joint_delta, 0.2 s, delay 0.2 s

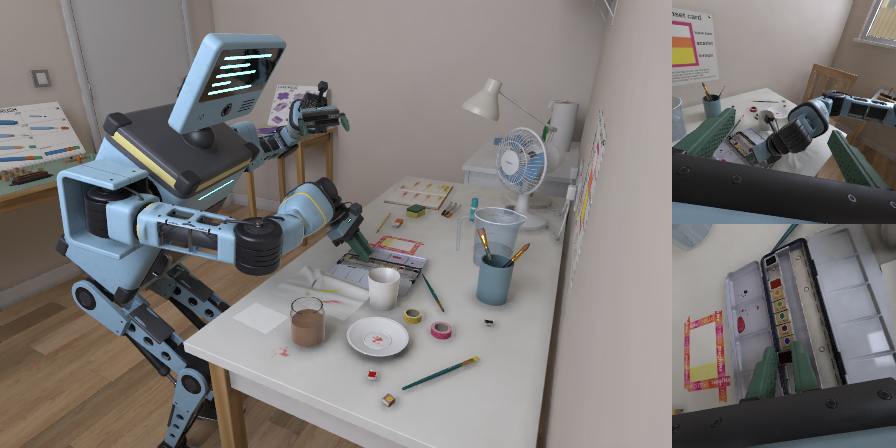R joints 118 1 -87 91 -135 88 103, 574 98 34, 59 9 -80, -16 -96 -22, 18. L joints 48 82 25 133 -51 45 -20, 418 236 342, 48 -86 -19, -88 -48 -6, 110. Torso joints 242. Base. Camera 809 -936 573, -27 88 -39, 96 29 -1

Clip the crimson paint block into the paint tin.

R501500495499501506495498 L500499501500500501500500
